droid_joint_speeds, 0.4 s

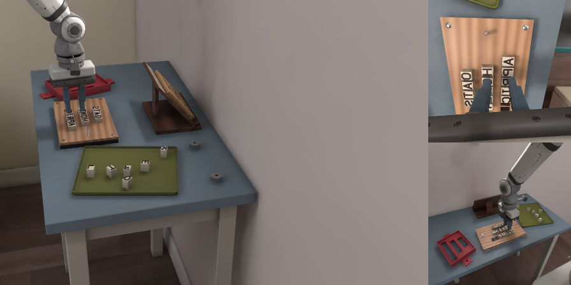R joints -21 18 126 0 35 103, 440 146 932, 0 0 -100, -99 -12 0, 26. Torso joints 496. Base. Camera 368 -1226 1596, 28 82 -49, 95 -30 5

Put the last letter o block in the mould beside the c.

[0.70, 0.04, -0.06, 0.01, 0.03, -1.34, 0.77, 0.000, 0.000, 0.000, 0.000]
